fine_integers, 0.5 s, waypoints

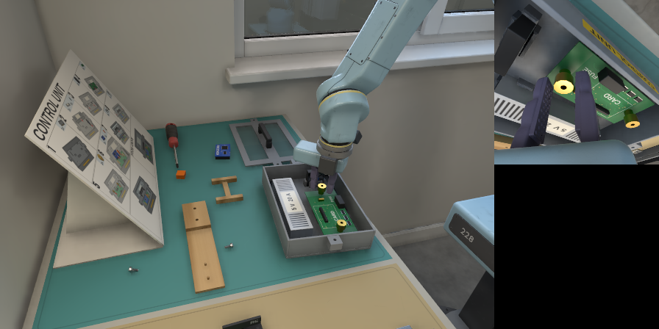R 424 -203 45, 0 0 -100, -73 68 1, 25. Base. Camera 739 308 495, -21 -80 -57, -97 25 1
42353,-20303,4547,12585,-28769,-86,2465,0,0,0

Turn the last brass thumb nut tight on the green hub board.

42115,-21519,4587,25553,-18396,-41,2409,-1,20,0
